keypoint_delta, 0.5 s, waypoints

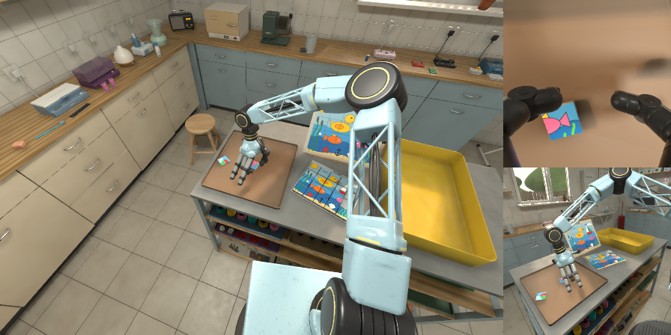R 23 788 629, 14 97 -21, -74 -4 -67, 49, tips 0 -37 159, 30 125 157, 0 35 162, -30 124 158. Base. Camera 844, 0 78 63, 100 0 0

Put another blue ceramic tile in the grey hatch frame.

R344509588495503491480497496t500500501i500500500m500500500r500501500 B500500500
